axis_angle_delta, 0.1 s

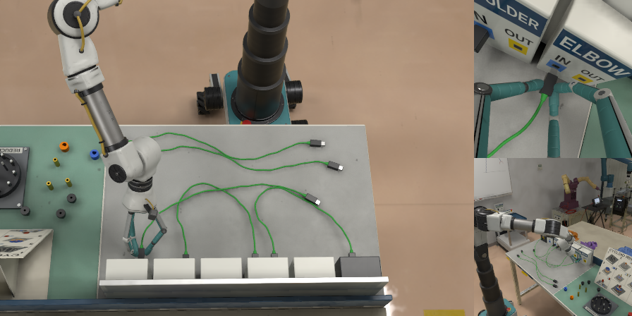R 661 -429 53, 57 -13 -81, -16 -99 4, 7, tips 0 -21 197, 5 2 200, -2 3 199. Base. Camera 1171 -298 1753, -40 8 -91, 11 99 4

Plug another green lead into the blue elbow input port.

position: 0.2 -0.1 0.0; rotation: -0.59 -0.81 0.02 0.4; gripper: 3.9; thumb: 0.0 2.5 -0.9; index: -3.7 -2.1 -2.3; middle: 3.4 -2.1 -2.1
base: 0.0 0.0 0.0
